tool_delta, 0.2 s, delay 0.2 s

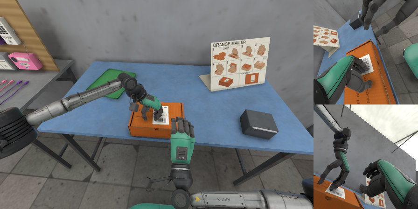R 63 417 284, 1 35 94, 8 -93 35, 31, tips 15 24 124, 21 70 125, 4 70 125, -12 71 122, -28 72 109. L -29 487 377, -14 99 -2, -97 -15 -18, 31, tips 15 -24 124, 20 -69 125, 4 -70 125, -13 -71 121, -27 -72 109. Base. Head 5 44. Camera 586, 0 72 69, 100 0 0

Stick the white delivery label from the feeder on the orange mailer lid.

R500500500500500500501t500500500i500500500m500500500r500500500l500500500 L519467501499500500501t500500501i501499500m500500500r500500500l500499500 B500500500
